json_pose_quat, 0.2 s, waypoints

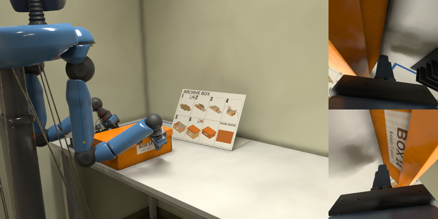R 437 -263 64, 50 45 -74, 3 85 53, 0. L 451 39 65, 47 -32 -82, 5 94 -33, 0. Base. Camera -674 -1452 617, 68 70 -22, 71 -71 -5
{"right": {"position": [0.437, -0.263, 0.064], "rotation": [0.245, 0.086, 0.929, 0.263], "gripper": 0.000}, "left": {"position": [0.451, 0.039, 0.065], "rotation": [0.245, -0.019, 0.954, -0.170], "gripper": 0.000}, "base": [0.000, 0.000, 0.000]}

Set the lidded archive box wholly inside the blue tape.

{"right": {"position": [0.439, -0.246, 0.064]}, "left": {"position": [0.452, 0.019, 0.065]}}
